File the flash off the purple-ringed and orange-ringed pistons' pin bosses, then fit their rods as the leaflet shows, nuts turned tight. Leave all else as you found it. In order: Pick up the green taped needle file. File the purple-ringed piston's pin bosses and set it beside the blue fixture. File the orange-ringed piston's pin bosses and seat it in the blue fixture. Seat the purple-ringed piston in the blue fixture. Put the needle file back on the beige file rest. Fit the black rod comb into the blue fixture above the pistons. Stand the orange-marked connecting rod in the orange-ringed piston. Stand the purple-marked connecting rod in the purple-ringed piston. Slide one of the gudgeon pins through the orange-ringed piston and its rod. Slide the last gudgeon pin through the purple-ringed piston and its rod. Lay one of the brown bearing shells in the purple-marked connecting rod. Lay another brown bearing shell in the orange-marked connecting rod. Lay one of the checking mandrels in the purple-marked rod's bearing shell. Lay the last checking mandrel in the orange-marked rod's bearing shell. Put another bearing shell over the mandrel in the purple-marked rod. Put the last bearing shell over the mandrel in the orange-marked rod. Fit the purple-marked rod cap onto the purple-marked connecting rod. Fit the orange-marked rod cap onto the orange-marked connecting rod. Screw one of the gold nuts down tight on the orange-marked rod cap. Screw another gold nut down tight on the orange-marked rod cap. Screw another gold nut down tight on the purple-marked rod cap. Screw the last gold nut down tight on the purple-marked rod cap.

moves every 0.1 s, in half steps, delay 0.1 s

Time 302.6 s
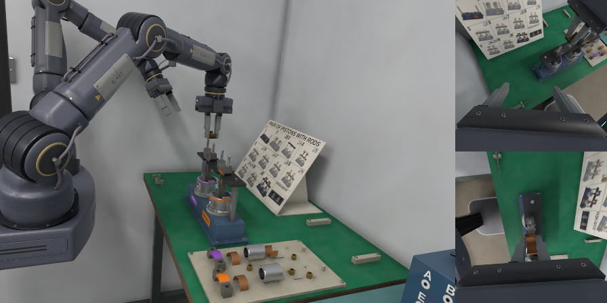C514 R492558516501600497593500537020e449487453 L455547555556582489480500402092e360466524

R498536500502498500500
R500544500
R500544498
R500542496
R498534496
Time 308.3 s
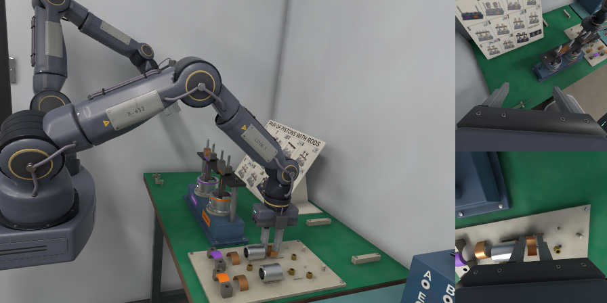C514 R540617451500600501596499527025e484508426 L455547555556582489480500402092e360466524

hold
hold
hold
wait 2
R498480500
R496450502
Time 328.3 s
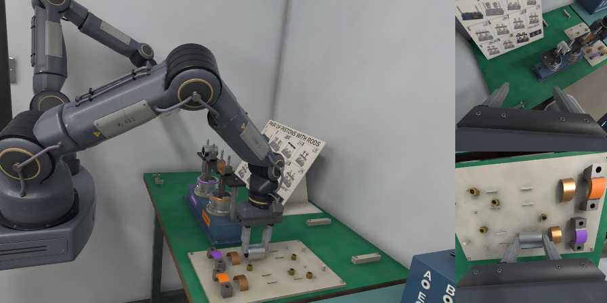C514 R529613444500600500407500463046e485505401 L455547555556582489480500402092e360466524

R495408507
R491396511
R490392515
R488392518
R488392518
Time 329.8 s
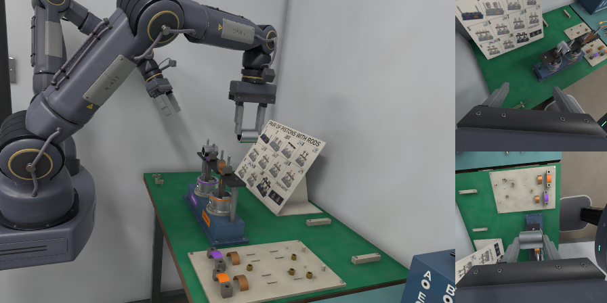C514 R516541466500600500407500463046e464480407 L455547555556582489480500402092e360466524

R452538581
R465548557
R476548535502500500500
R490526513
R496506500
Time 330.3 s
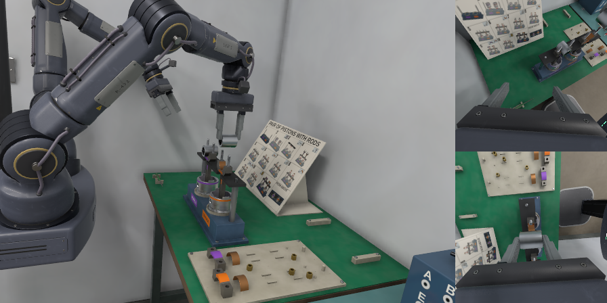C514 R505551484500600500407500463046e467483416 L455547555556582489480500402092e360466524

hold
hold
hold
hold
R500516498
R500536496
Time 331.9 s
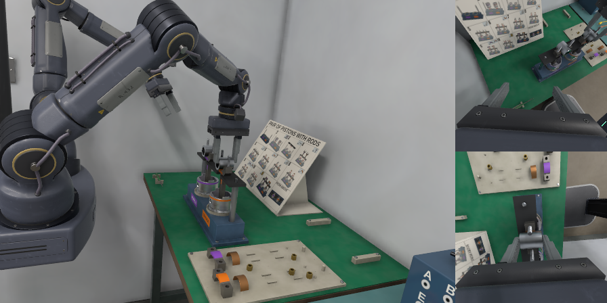C514 R505568484500600500407500464046e470486418 L455547555556582489480500402092e360466524

R500498498500500500511
hold
hold
R498498498
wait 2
R500482496500500500477
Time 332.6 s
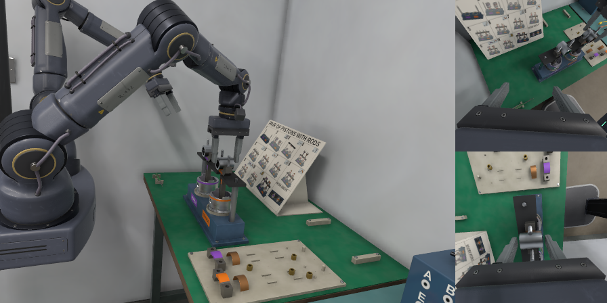C514 R505567484500600500407500464057e470486418 L455547555556582489480500402092e360466524

R499450494
R503430475
R511432444
R516468421
R518518415
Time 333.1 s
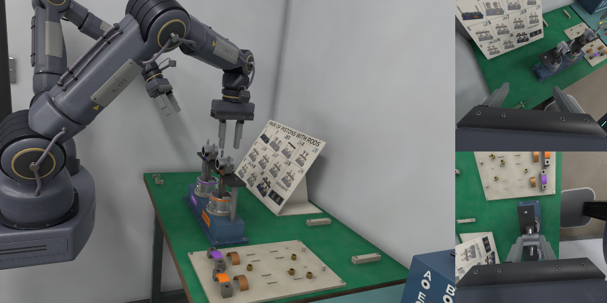C514 R507554476500600500407500464034e466482412 L455547555556582489480500402092e360466524

R516558419
R513580430
R513588440500498498500
R511590442
R509590444500500500500
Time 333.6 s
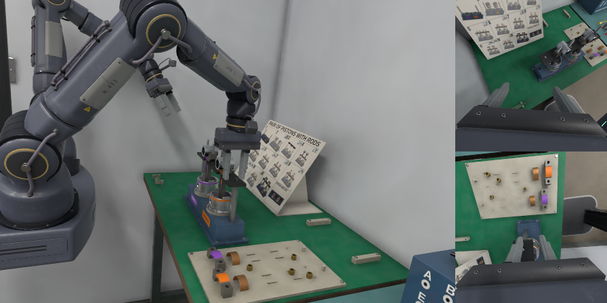C514 R511573457500600500407500463034e467482401 L455547555556582489480500402092e360466525

R511592444
R511590446
R509590444
R508582453e530538484
R506570469
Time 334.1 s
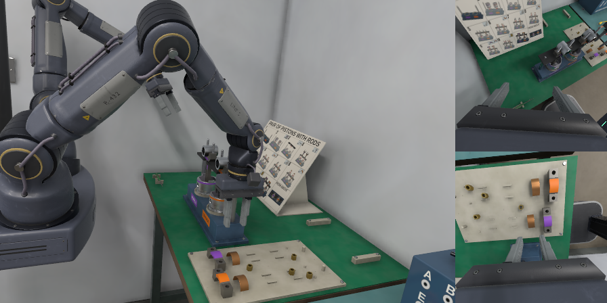C514 R514598442500600500407500463034e474489397 L455547555556582489480500402092e360466525

R502550484
R499520494
hold
hold
hold
R500516498500496500500
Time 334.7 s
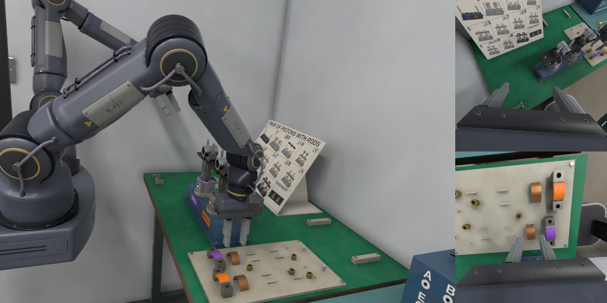C514 R515607439500600500407500463034e478495396 L455547555556582489480500402092e360466524

R500532500500494500500
R500532500500496500500
R500522500
R498510498
hold
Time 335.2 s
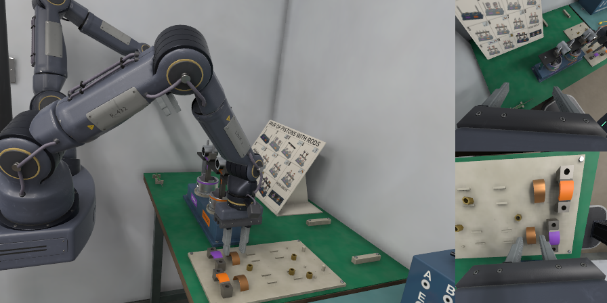C514 R515614439500600500408500460034e481499397 L455547555556582489480500402092e360466524

hold
R500498500500500500466
hold
hold
hold
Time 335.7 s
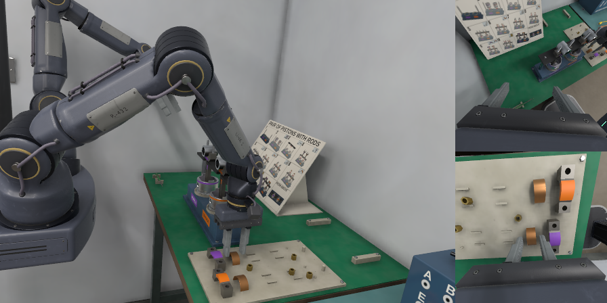C514 R516614439500600500408500460032e481499397 L455547555556582489480500402092e360466524

hold
hold
R498482498
R498452500
R497422504
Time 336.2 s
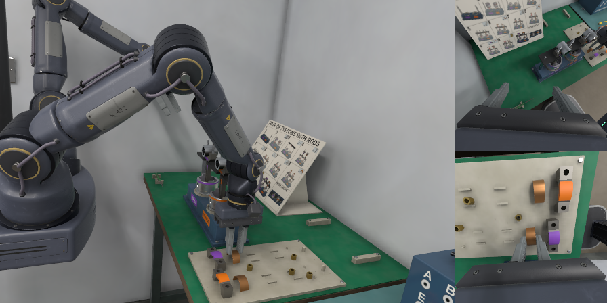C514 R515611439500600500408500460019e480498397 L455547555556582489480500402092e360466524

R495404511
R494398515
R492396517500500500500
R492394519
R492396519
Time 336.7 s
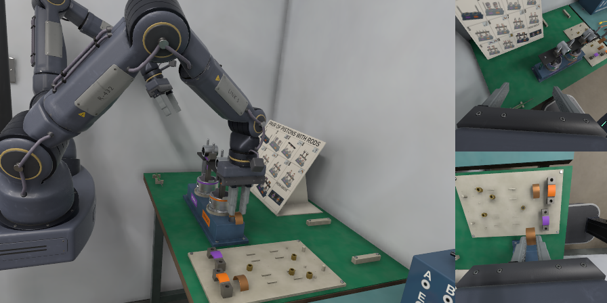C514 R514585443500600500408500460019e470486394 L455547555556582489480500402092e360466524

R494394519
R494396517
R492396519
R491398523
R487408538
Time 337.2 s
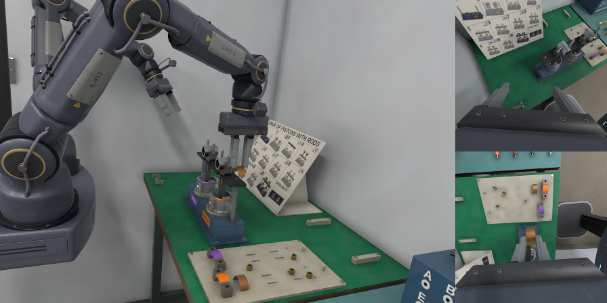C514 R513556449500600500408500460019e461478393 L455547555556582489480500402092e360466525

R481422559
R476442578
R471470592500502500500
R470490597
R468498599
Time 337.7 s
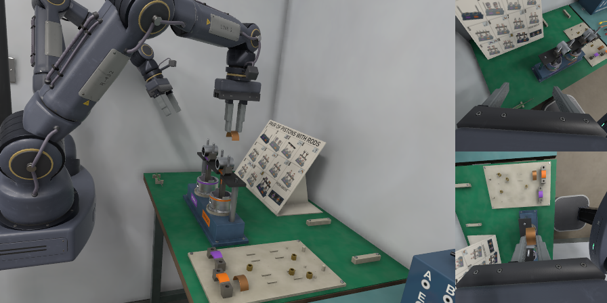C514 R507540468500600500408500461019e461477403 L455547555556582489480500402092e360466525

R468500599
R468500601
R468502601e514528579
R468508601
R470520597
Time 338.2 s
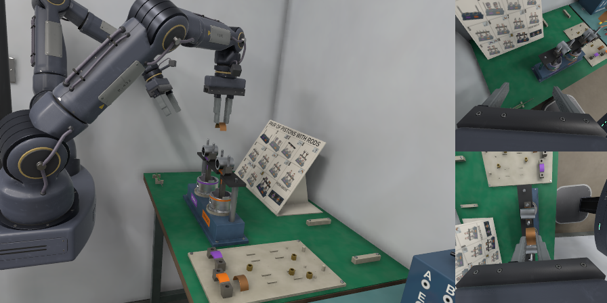C514 R498541497500600500408500461019e464482423 L455547555556582489480500402092e360466524

R471534590
R475546574
R484552548
R493540521
R497520506
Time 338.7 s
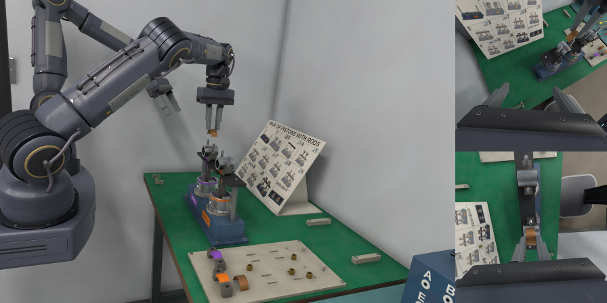C514 R492552516500600500408500461019e464491442 L455547555556582489480500402092e360466524

hold
hold
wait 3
R499498494
hold
hold
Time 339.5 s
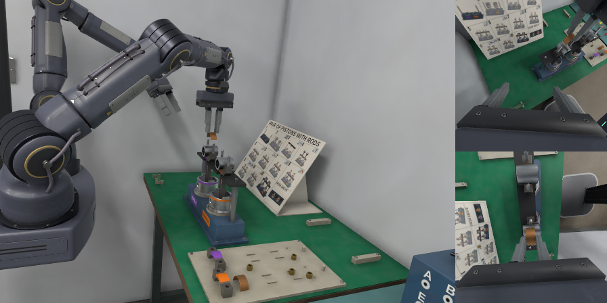C514 R492553517500600500408500461019e465492443 L455547555556582489480500402092e360466524

hold
R498516498500502500500
R496536499
R498540496500502500500
R500534496
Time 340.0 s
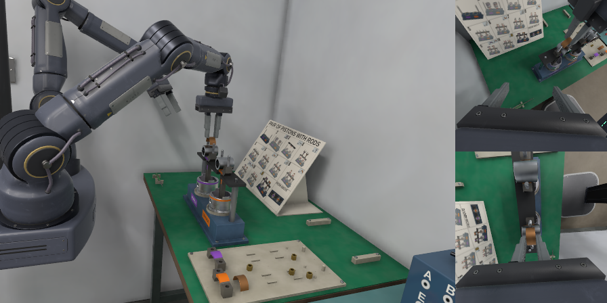C514 R492558517500600500408500462019e465493443 L455547555556582489480500402092e360466524

R498524496
R498514498
hold
R500500496
R500498496
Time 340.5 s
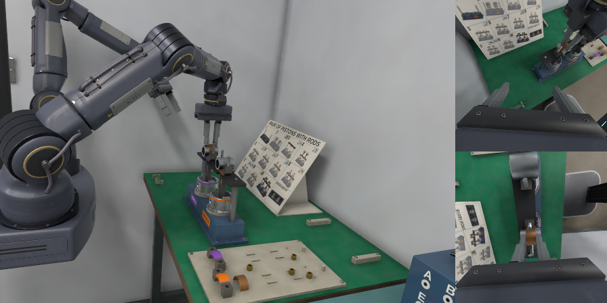C514 R492563517500600500407500462019e466494443 L455547555556582489480500402092e360466524

hold
R498498498500500500511
hold
hold
R500498496
hold
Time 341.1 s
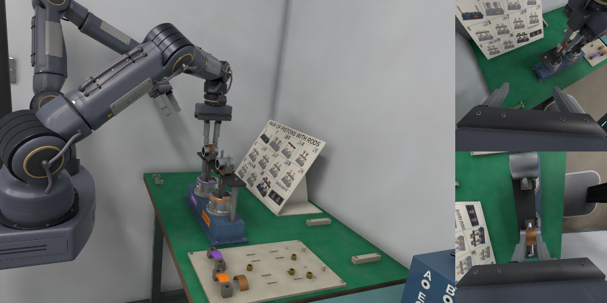C514 R492563517500600500407500462026e466494443 L455547555556582489480500402092e360466524

hold
R500494496502500500503
R499466494
R502440484
R512448450
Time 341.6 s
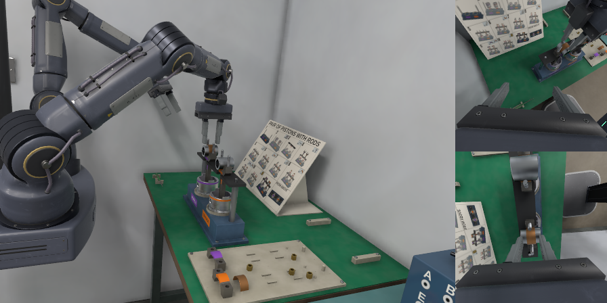C514 R492560516500600500407500462033e466493442 L455547555556582489480500402092e360466524

R521468413
R527486394
R527494392e507474412
R527498392
R525500392
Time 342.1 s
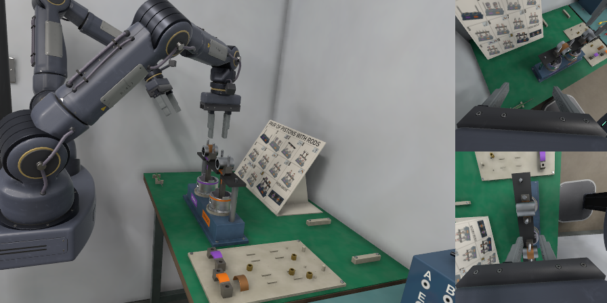C514 R498553495500600501407501462033e466484423 L455547555556582488480500402092e360466524

R526502390
R527506394
R525520396
R524536402
R523552410
